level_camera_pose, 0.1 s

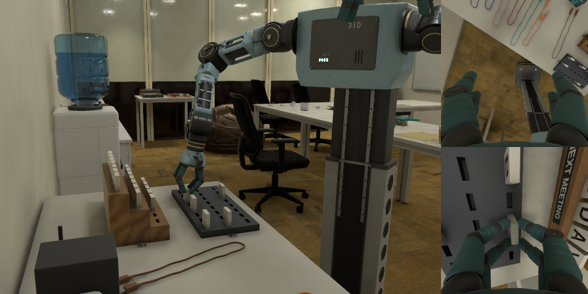R -113 405 1261, -22 97 -7, -92 -23 -32, 8, tips 19 -13 131, 19 12 131, -19 12 131, -19 -12 131. L 280 -93 698, 0 100 0, -77 0 64, 112, tips 19 66 131, 19 -66 131, -19 -66 131, -19 66 131. Base. Camera 468, 0 20 98, 100 -1 0
R472601565478597493408477468008t500500500i500500500m500500500r500500500 L570477425500600500423500564112t500500500i500500500m500500500r500500500 B500500500

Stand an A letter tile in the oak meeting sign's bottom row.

R472597565478597493408477468000t500513494i500479489m500477488r500523489
